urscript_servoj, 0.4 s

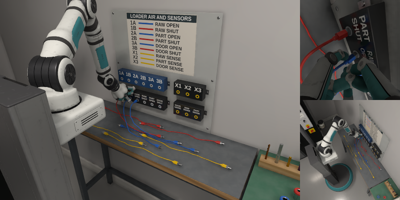R joints -26 54 110 40 -26 56, 637 199 1005, 64 0 -77, 23 -95 20, 28, tips 0 -19 149, -13 4 120, 15 22 108, -16 12 148, 20 7 92. Torso joints 933. Base. Camera -322 -642 1646, 73 51 -46, 56 -83 -4
servoj([-0.4471, 0.9414, 1.9153, 0.6913, -0.4548, 0.9763])
rq_move(210)
set_thumb([0.000, -0.019, 0.149])
set_index([-0.013, 0.004, 0.120])
set_middle([0.015, 0.022, 0.108])
set_ring([-0.016, 0.012, 0.148])
set_little([0.020, 0.007, 0.092])
set_torso([0.933])
set_base([0.000, 0.000, 0.0000])

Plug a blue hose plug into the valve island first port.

servoj([-0.4489, 0.9416, 1.9161, 0.6951, -0.4578, 0.9743])
rq_move(218)
set_thumb([0.000, -0.016, 0.146])
set_index([-0.014, 0.004, 0.118])
set_middle([0.016, 0.022, 0.108])
set_ring([-0.009, 0.011, 0.147])
set_little([0.020, 0.007, 0.093])
set_base([0.000, 0.000, 0.0002])
